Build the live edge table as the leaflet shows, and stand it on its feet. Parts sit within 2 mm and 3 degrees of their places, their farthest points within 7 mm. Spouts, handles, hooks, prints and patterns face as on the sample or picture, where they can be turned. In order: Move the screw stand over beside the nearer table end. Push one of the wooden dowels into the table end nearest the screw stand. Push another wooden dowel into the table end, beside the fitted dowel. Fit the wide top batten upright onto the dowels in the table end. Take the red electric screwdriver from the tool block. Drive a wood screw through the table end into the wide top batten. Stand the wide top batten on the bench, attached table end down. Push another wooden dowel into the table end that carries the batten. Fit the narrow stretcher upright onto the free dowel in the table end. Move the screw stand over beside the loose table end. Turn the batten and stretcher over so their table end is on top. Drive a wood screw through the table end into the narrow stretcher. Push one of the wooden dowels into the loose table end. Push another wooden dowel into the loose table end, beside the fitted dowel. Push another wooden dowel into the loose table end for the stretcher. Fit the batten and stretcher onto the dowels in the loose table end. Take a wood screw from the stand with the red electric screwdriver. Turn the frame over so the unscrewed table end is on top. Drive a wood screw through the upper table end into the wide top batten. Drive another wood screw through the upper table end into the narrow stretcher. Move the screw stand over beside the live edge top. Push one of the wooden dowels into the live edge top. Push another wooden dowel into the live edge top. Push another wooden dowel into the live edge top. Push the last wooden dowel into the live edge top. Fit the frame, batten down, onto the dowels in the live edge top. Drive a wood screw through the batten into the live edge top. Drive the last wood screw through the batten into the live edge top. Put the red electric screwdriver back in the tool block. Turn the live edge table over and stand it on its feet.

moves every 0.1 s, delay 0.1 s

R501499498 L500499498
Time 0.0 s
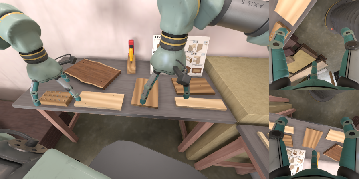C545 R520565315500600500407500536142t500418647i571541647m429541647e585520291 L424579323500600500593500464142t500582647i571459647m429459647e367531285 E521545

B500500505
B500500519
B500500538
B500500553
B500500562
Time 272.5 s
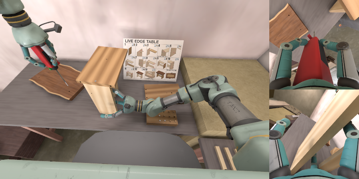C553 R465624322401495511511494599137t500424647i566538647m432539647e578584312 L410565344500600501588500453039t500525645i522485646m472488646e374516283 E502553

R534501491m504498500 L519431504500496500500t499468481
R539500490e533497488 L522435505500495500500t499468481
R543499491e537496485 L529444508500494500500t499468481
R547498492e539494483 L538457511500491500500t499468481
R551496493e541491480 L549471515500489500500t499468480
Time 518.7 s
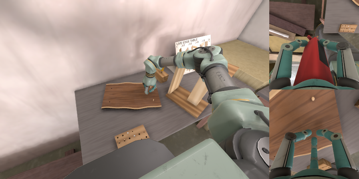C547 R518649377500600500565500424017t500483647i513508646m486508646e571557342 L396542279499600501558500582039t500524645i519483646m469491646e369504218 E476547

R472499437499482500500
R472499435499482500500i501500500
R472498435499482500500
R473497436499482501500
R473498437500482501500
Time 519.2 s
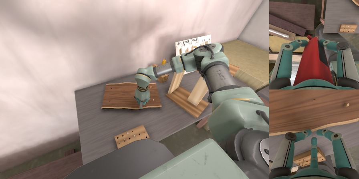C547 R507649350500600500582500443017t500483647i514508646m486508646e568556343 L396542279498600501558500582039t500524645i519483646m469490646e369504217 E476547

R473499437500482500500
R473499436499482500500
R473498437499482500500e457503506
R473498437499482500500
R473499439500483500500
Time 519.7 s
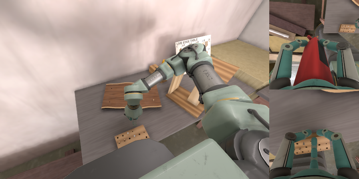C547 R494648321500600500595500470017t500483647i514508646m486508646e551557346 L396541279499600501558500582039t500524645i519483646m469490646e369504218 E476547

R476499444500484500500
R480499452500487500500
R486498465500490500500
R491498476499493500500
R497499488
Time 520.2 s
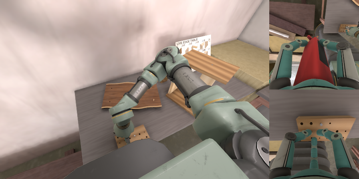C547 R485648301500600500599500489017t500483647i514508646m486508646e532560345 L396541279499600501558500582039t500524645i519483646m469490646e370504218 E476547

hold
R501499499500500501500
R501499499
hold
hold
